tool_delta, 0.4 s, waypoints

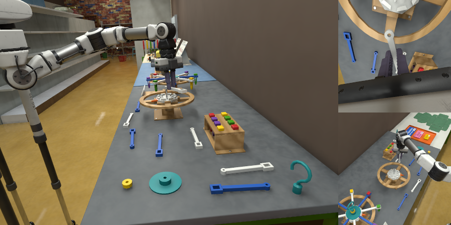R -5 226 890, 4 100 -7, 87 0 49, 11. Base. Camera 402, -2 36 93, 100 6 0

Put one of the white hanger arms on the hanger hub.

R546555470496493462489 B500500500
